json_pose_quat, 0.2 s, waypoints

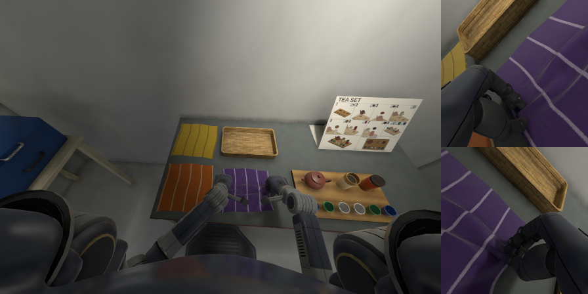R 336 -218 45, 0 0 -100, 99 12 0, 0, tips 17 46 122, 23 57 126, 5 53 123, -10 43 56, -22 42 51. L 343 -12 16, 0 0 -100, -98 20 0, 14, tips 15 -28 125, 24 -52 126, 7 -61 126, -10 -40 66, -21 -39 60. Base. Head 3 56. Camera 101 3 740, 56 3 -83, 5 -100 0
{"right": {"position": [0.336, -0.218, 0.045], "rotation": [0.000, -0.663, -0.748, 0.001], "gripper": 0.000, "thumb": [0.017, 0.046, 0.122], "index": [0.023, 0.057, 0.126], "middle": [0.005, 0.053, 0.123], "ring": [-0.010, 0.043, 0.056], "little": [-0.022, 0.042, 0.051]}, "left": {"position": [0.343, -0.012, 0.016], "rotation": [0.000, -0.632, 0.775, 0.000], "gripper": 0.014, "thumb": [0.015, -0.028, 0.125], "index": [0.024, -0.052, 0.126], "middle": [0.007, -0.061, 0.126], "ring": [-0.010, -0.040, 0.066], "little": [-0.021, -0.039, 0.060]}, "base": [0.000, 0.000, 0.000], "head": [0.050, 0.976]}

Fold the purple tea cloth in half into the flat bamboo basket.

{"right": {"position": [0.336, -0.218, 0.046], "thumb": [0.019, 0.065, 0.112], "index": [0.021, 0.042, 0.119], "middle": [0.005, 0.044, 0.119]}, "left": {"position": [0.343, -0.011, 0.015], "rotation": [0.001, -0.632, 0.775, 0.000], "gripper": 0.008, "index": [0.024, -0.046, 0.124], "middle": [0.007, -0.055, 0.125], "ring": [-0.010, -0.040, 0.065]}}
